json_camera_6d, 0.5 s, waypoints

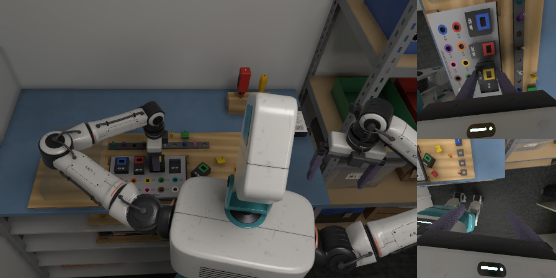R 349 110 991, -7 62 78, 98 17 -5, 128. L -191 82 1334, -7 62 78, -7 -78 62, 53. Base. Camera 2030, 7 -62 -78
{"right": {"position": [0.349, 0.110, 0.991], "rotation": [0.164, -0.764, 0.624, 0.984, 0.169, -0.052], "gripper": 0.128}, "left": {"position": [-0.191, 0.082, 1.334], "rotation": [-0.996, 0.011, -0.092, -0.066, -0.781, 0.621], "gripper": 0.053}, "base": [0.000, 0.000, 0.000]}

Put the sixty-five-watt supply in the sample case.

{"right": {"position": [0.349, 0.110, 0.991], "rotation": [0.164, -0.764, 0.624, 0.984, 0.169, -0.052], "gripper": 0.128}, "left": {"position": [-0.192, 0.090, 1.344], "rotation": [-0.996, 0.011, -0.093, -0.067, -0.781, 0.621], "gripper": 0.043}, "base": [0.000, 0.000, 0.000]}
